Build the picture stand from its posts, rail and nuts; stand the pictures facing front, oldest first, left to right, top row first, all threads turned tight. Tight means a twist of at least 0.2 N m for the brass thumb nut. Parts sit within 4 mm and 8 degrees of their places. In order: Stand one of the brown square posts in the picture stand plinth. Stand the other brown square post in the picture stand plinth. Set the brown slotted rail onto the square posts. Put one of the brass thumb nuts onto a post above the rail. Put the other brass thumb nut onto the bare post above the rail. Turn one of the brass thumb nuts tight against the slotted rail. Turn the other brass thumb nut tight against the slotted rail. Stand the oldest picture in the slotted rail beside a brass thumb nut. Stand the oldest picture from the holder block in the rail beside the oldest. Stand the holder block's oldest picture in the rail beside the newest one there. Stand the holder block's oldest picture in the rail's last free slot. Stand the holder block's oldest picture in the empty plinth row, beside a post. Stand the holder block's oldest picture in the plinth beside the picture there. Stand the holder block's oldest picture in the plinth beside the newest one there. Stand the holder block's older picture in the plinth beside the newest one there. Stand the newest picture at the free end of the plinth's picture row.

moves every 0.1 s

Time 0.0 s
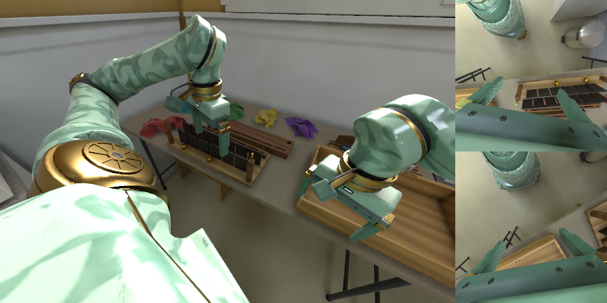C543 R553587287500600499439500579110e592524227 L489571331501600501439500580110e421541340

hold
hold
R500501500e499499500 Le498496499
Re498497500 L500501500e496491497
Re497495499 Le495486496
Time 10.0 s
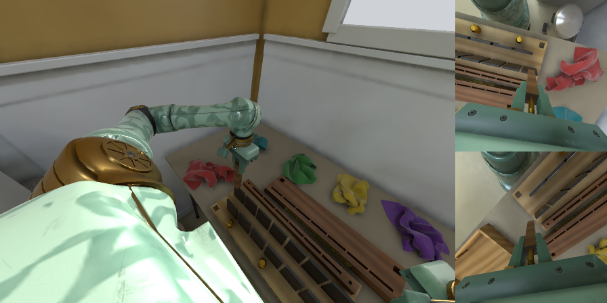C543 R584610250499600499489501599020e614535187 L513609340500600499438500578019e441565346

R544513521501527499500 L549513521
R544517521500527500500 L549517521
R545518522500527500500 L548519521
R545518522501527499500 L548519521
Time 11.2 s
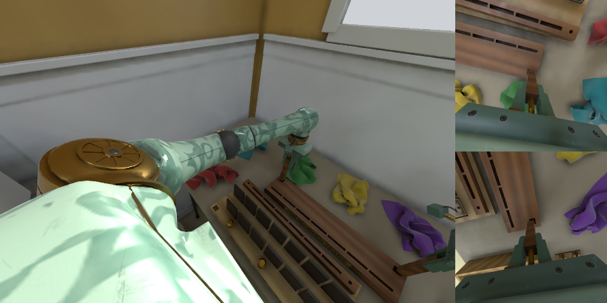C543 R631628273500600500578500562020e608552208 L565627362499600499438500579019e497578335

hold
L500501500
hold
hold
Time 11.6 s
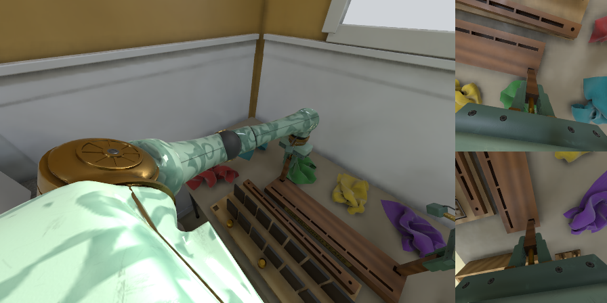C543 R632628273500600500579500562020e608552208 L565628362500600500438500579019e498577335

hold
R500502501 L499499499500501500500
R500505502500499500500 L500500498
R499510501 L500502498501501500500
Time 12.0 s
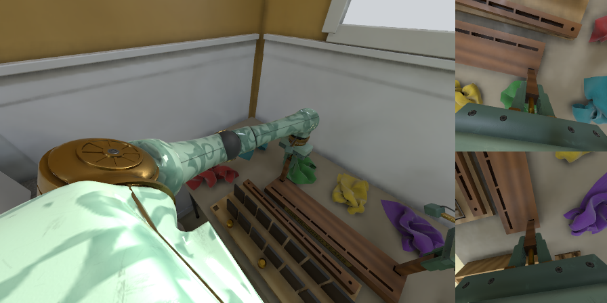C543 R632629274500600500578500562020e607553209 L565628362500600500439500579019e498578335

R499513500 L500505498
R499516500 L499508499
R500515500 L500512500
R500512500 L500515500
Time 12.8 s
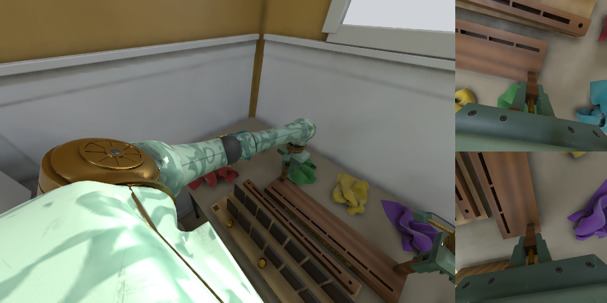C543 R632637274500600500578500562020e606558211 L565636362500600501439499579019e499580333

hold
hold
R500502500499500501525 L500503500500500501525
hold
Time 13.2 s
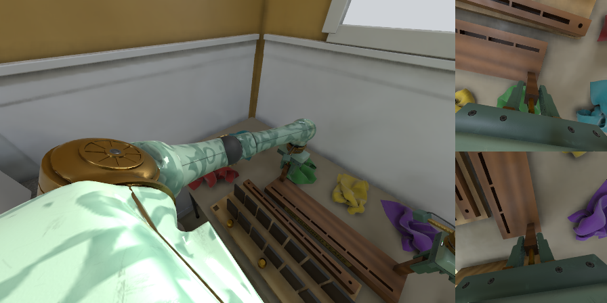C543 R632638274500600500578500562040e605558211 L565637362499600500439499579044e499580333

R500502499500500500500
hold
R499494499 L499494499
R500487500 L499487499
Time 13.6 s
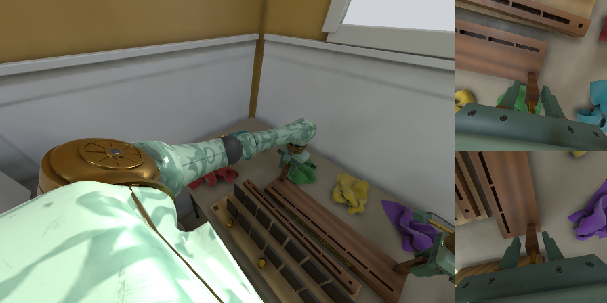C543 R632637274500600500578500562045e606558211 L565636362499600501439499579044e499580333

R500475500 L500475500
R499461499 L500460500
R499454493 L499452496500503500500
R499455483 L498454488500510500500
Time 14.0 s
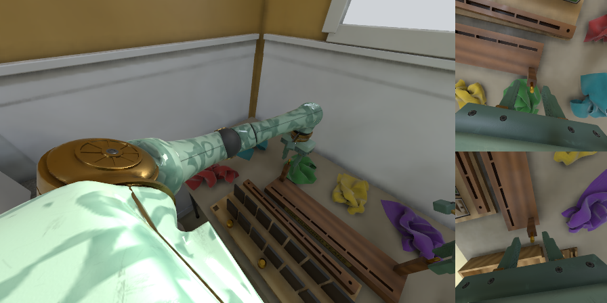C543 R632621272500600500578500562045e609549207 L565620360499600501442499581044e498576336

R498464471 L496467476499521500497
R497474458 L494483462499534500500
R497485449 L493502454499541500500
R497495444 L493518453499542501500e491524490
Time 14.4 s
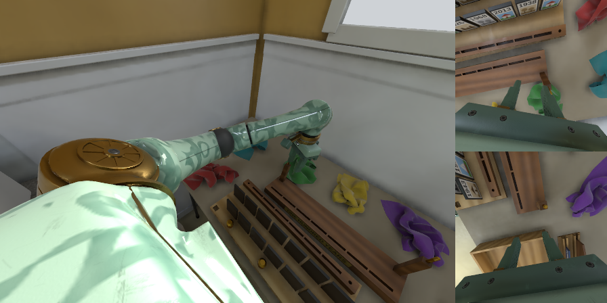C543 R631611255501600500578499562045e614541189 L563615345500600501486499599041e493577338

R497503443 L493531455499540501500
R497508443 L494538457499538500500
R497509444 L493540459499537500500
R497509445 L493540459499536500500
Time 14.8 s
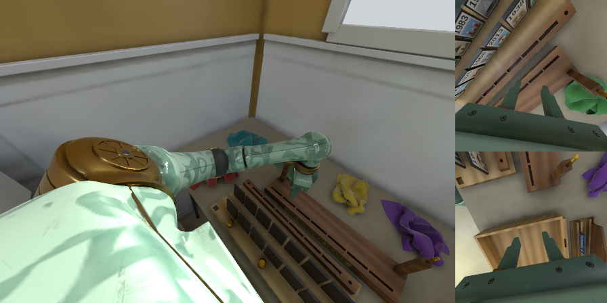C543 R630614232500600500578500562045e613540166 L560631328500600500540500592041e490590330

R497507454 L494539460499535500500e493530474
R498505468 L495538462499534500500
R499503483 L495532469500529500500
R500501493 L496523478500521499500
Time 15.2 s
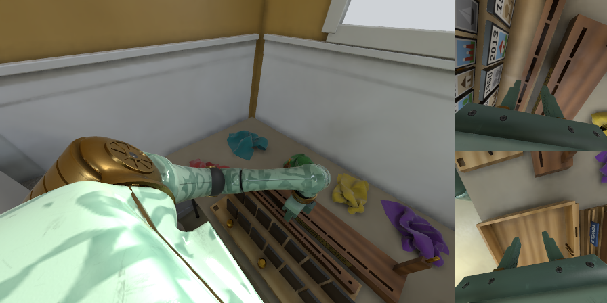C543 R629616220500600500578500562045e610541153 L558645314500600500576500565041e487601320

L498513487500512499500
hold
hold
hold
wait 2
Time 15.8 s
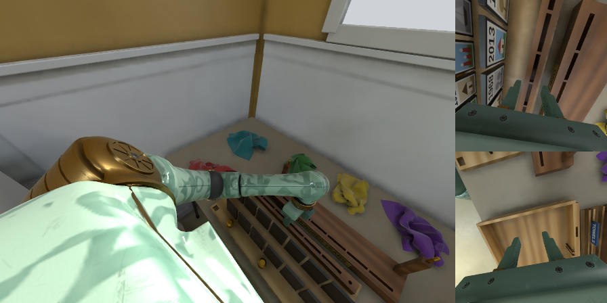C543 R629616220500600500578500562045e610541152 L558648311500600500580500560041e486603318

L499499500
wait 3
L500501500
L500504500
L500512500
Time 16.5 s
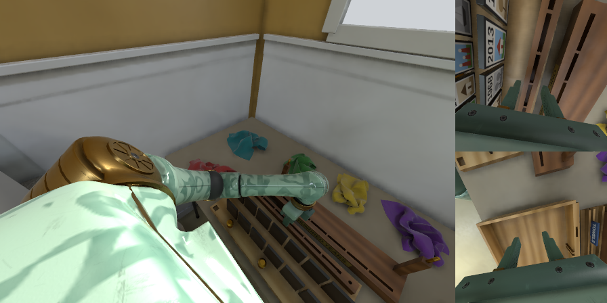C543 R629616220500600500578500562045e610541152 L558649311500600500580500560041e486603318

L499519500
L499520500
L499516500
L500508500
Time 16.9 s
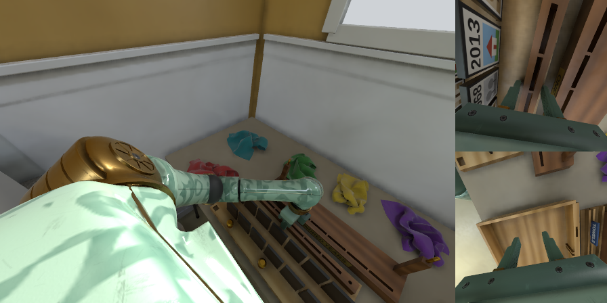C543 R629616220500600500578500562045e610541152 L558656312500600500580500560041e485605316

hold
hold
L500500499500500500484
hold
hold
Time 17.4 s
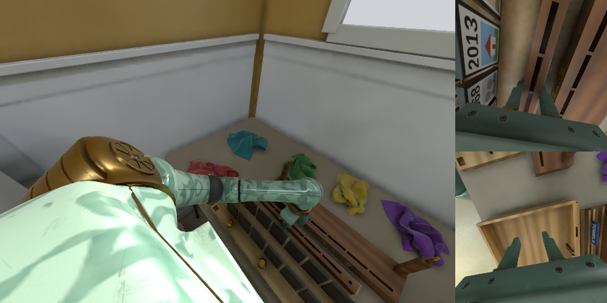C543 R629616220500600500578500562045e610541152 L558657311500600500580500560032e485605316

L499499500
hold
L501494500500500500492
L504486501
L512473502
L520463503
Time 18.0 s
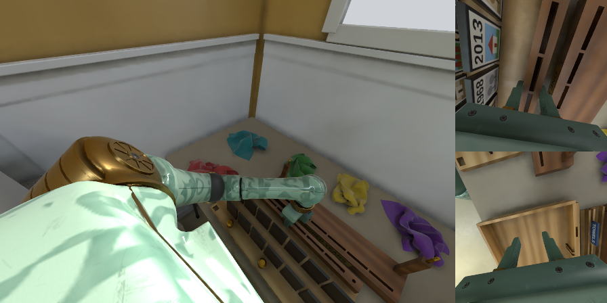C543 R629616220500600500578500562045e610541152 L560651312500600500580500560032e488603317

L528457504
L532455505500499500500e536478502
L534453505
R499500500 L534454505
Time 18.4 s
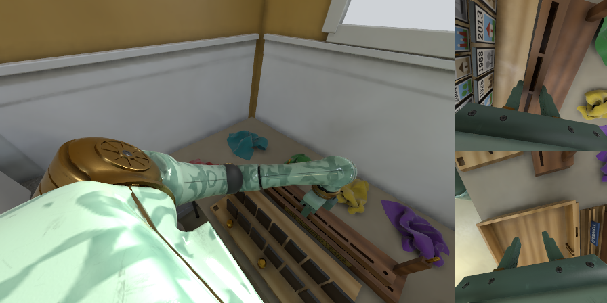C543 R629616220500600500578500562045e610541152 L573633314500600500580500560032e502594319

L534454506
L534456506
L536464506500499499500
L537476506
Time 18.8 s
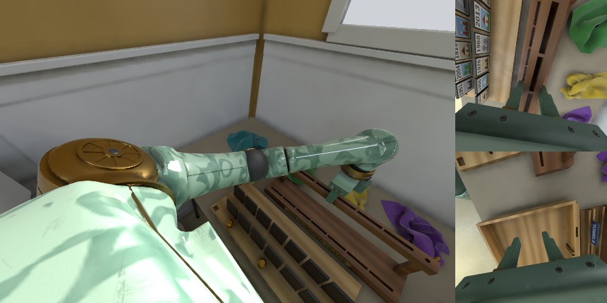C543 R629616220500600500578500562045e610541153 L587616316500600500580500561032e517579317

L534490505
L527499504
L516502503
L507501502
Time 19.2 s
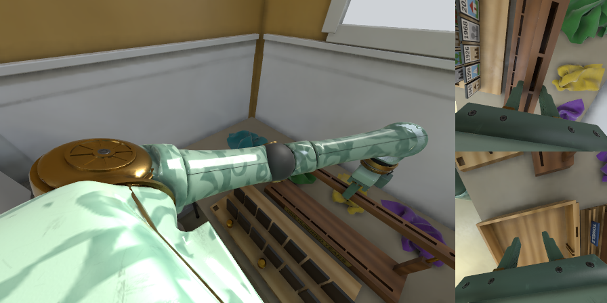C543 R629616220500600500578500562045e610541153 L598614318500600500579501561032e527569310

L502501501
L500500500500499500500
hold
hold
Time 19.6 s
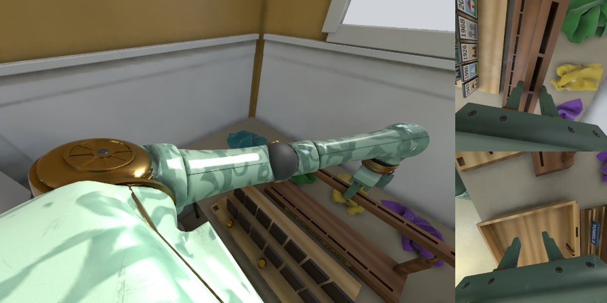C543 R629616220500600500578500562045e610541153 L599614318500600500579500562032e528568310

hold
hold
L499501500
L499504500
L499508500
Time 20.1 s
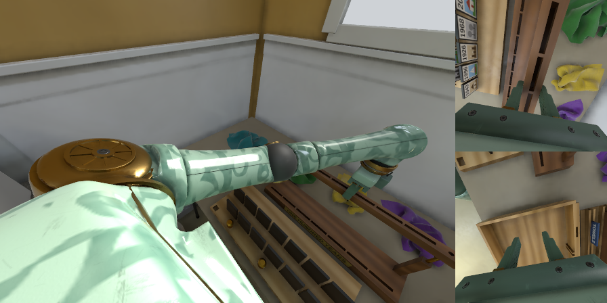C543 R629616220500600500578500562045e610541153 L599615318500600500579500562032e527569310

L499510500
L499513499
L499514499
L499515500
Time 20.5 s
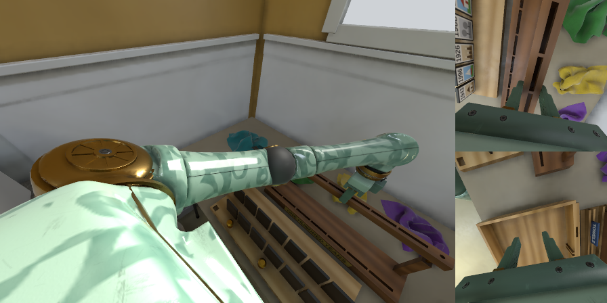C543 R629616220500600500578500562045e610541153 L599621318500600500579500561032e527570309

L499515500
L500512500
L500508500
L500503500
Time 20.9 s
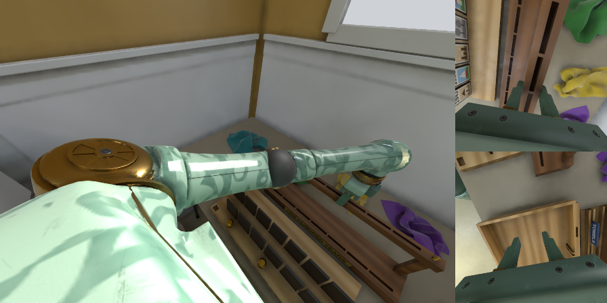C543 R629616220500600500578500562045e610541153 L599626318500600500579500561032e527572308

L499502499
hold
hold
L500503500500500500520
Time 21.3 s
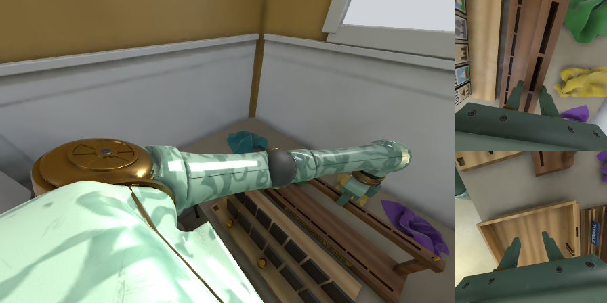C543 R629616220500600500578500562045e610541153 L599626318500600500579500561032e527572308

hold
hold
hold
L499497499
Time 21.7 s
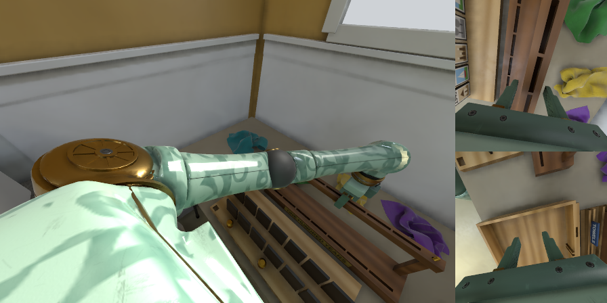C543 R629616220500600500578500562045e610541153 L599627318500600500579500561052e527572308

L499492499
L499485500
L497474500500499500500
L492467499500496500500
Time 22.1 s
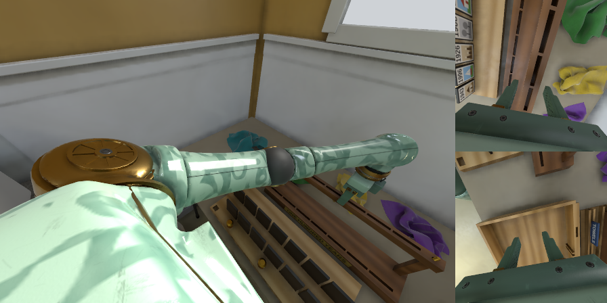C543 R629616220500600500578500562045e610541153 L598619318500600500578500562052e526571309

L479474499500491500500
L466488498500485501490
L455501498500479501500e462526529
L449507497500476501500e454515541
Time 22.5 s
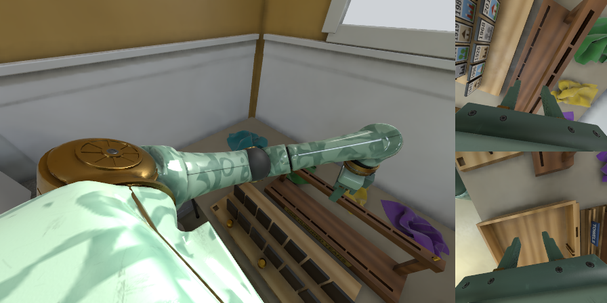C543 R629616220500600500578500562045e610541153 L584614317501600501561498579042e516579318

L445511496499475501500e450506543
L443513495498475502500
L444512494499475502500
L445513494499475502500
